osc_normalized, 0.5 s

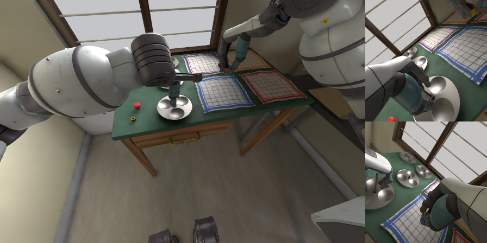R 623 -282 978, 0 0 -100, 96 26 0, 6, tips 22 45 153, 33 70 155, 9 73 155. L 625 -72 870, 3 -1 -100, -97 26 -3, 32, tips 21 -31 154, 34 -83 155, 9 -84 154. Base. Head -14 54. Camera 247 -17 1227, 57 -14 -81, -24 -97 0

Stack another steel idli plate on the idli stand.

[0.000, 0.000, 0.000, 0.000, 0.000, 0.000, 1.00, 0.000, 0.000, 0.000, 0.000, 0.000, 0.000, 0.000, 0.000, 0.000, 0.007, 0.003, 0.567, 0.000, 0.000, 0.000, 0.49, 0.000, 0.000, 0.000, 0.000, 0.000, 0.000, 0.000, 0.000, 0.000, 0.000, 0.000, 0.000, 0.000, 0.000]
